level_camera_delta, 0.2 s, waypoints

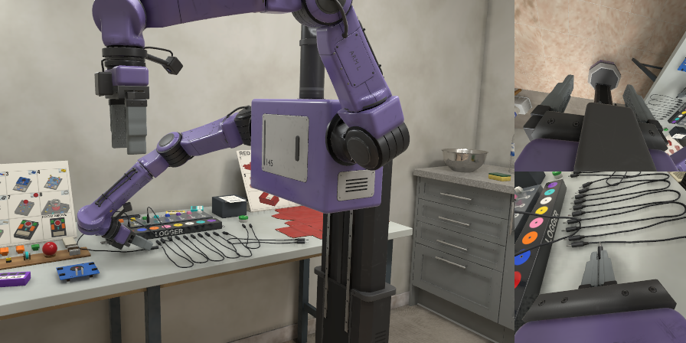R -361 484 1442, 71 53 46, 54 0 -84, 5. L -213 75 741, 0 100 0, -50 0 87, 94. Base. Camera 503, 0 16 99, 100 -1 0

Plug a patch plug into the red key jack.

R498498499498500502495 L500500500 B500500500
